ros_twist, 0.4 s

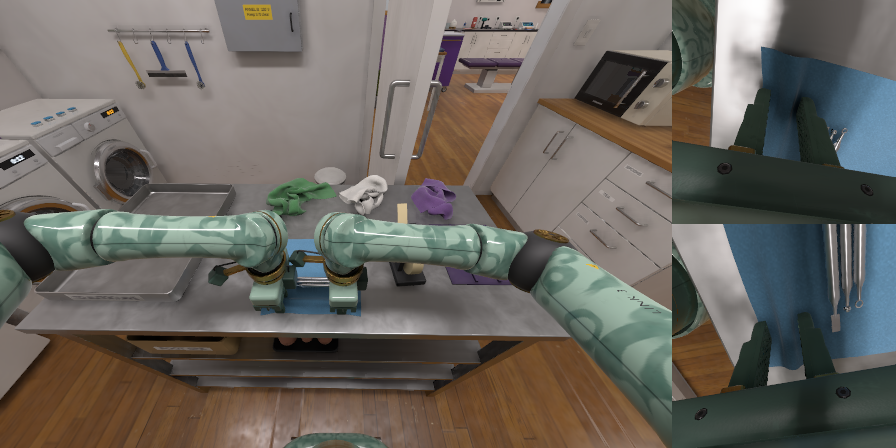R 386 -12 13, 0 0 -100, 100 0 0, 25. L 389 120 13, 0 0 -100, 100 1 0, 25. Base. Head 0 45. Camera 162 0 477, 71 0 -71, 0 -100 0

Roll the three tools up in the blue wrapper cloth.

right_twist: {linear: {x: 0.000, y: 0.000, z: 0.002}, angular: {x: 0.00, y: 0.00, z: 0.00}}
right_gripper: {position: 0.021}
left_twist: {linear: {x: 0.002, y: 0.002, z: -0.002}, angular: {x: 0.00, y: 0.00, z: 0.00}}
left_gripper: {position: 0.021}
cmd_vel: {linear: {x: 0.000, y: 0.000}, angular: {z: 0.000}}
head: {pan: 0.00, tilt: 0.00}
